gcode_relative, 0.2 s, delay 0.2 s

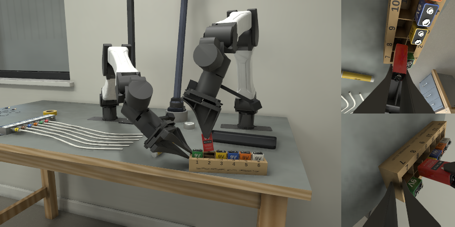R 494 136 833, 15 78 -60, -10 62 78, 13. L 482 184 886, 20 -33 -92, 98 10 18, 16. Camera 1132 240 1074, -95 -23 -21, -23 97 0

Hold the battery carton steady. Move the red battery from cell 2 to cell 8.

T1 G91 G1 X0.0 Y0.0 Z0.0 A0.0 B0.0 C0.0 S12.0
T2 G91 G1 X0.9 Y0.1 Z-1.5 A-0.1 B-0.3 C0.0 S6.1
